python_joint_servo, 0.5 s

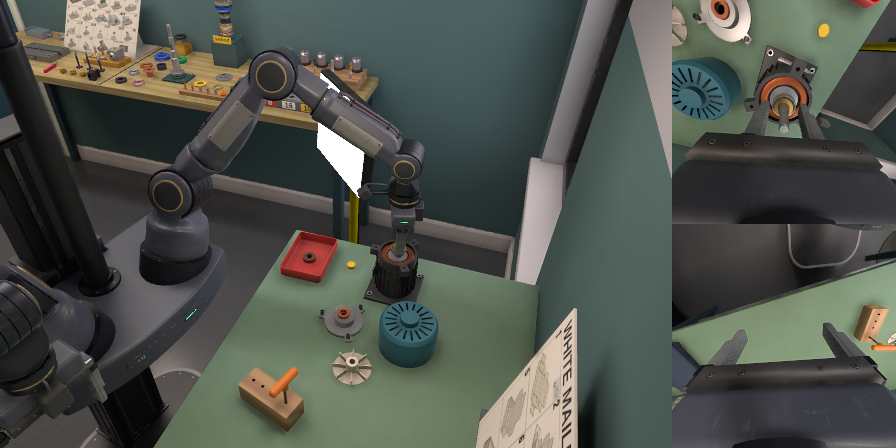R joints 2 -6 0 117 -21 70 5, 318 -289 1082, 0 0 -100, 0 100 0, 110. L joints 17 32 -7 80 -17 60 12, 496 427 969, 0 0 -100, -47 88 0, 42. Torso joints 546. Camera 841 -414 1751, -41 66 -63, 85 52 0
right.servo_j([0.035, -0.104, -0.008, 2.037, -0.375, 1.218, 0.090])
right.gripper.move(0.110)
left.servo_j([0.304, 0.564, -0.129, 1.401, -0.294, 1.051, 0.211])
left.gripper.move(0.042)
torso.move(0.546)

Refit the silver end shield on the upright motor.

right.servo_j([0.035, -0.104, -0.008, 2.037, -0.375, 1.217, 0.091])
left.servo_j([0.256, 0.479, -0.125, 1.337, -0.291, 1.209, 0.213])
left.gripper.move(0.062)
